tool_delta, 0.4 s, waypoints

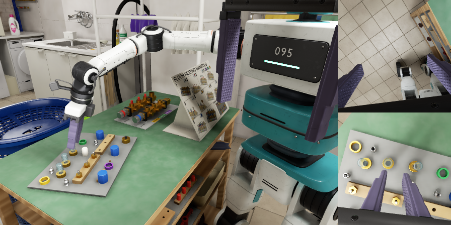R -331 433 714, -29 96 1, 3 0 100, 31. L 125 121 288, 0 100 0, -55 0 83, 128. Base. Camera 1328, 0 41 91, 100 -1 0

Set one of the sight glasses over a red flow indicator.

R519423522506506485500 L500500500500500500500 B500500500
